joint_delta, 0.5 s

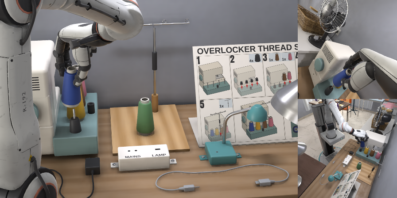R joints 11 0 116 47 65 -118, 585 99 236, 20 26 -95, 56 76 33, 33, tips 21 39 176, 33 92 178, 9 93 177, -15 61 79, -31 60 72. Torso joints 470. Base. Camera -580 -394 746, 88 21 -43, 23 -97 -1

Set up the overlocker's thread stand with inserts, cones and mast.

R486515502458469537486t502513497i499492498m500496498r500501500l501499501 B500500500
